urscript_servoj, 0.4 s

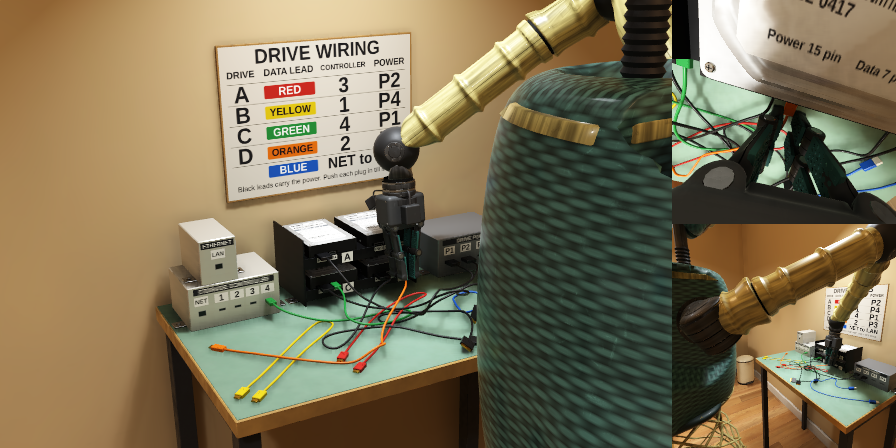R joints 124 31 37 107 -59 -56 55, 694 -167 63, -12 2 -99, -9 -100 -1, 13. Torso joints 597. Base. Camera -494 692 619, 82 -49 -30, -52 -85 -3
servoj([2.1591, 0.5324, 0.6446, 1.8638, -1.0279, -0.9728, 0.9644])
rq_move(225)
set_torso([0.597])
set_base([0.000, 0.000, 0.0000])

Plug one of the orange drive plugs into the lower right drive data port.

rq_move(237)
set_base([0.000, 0.000, -0.0001])
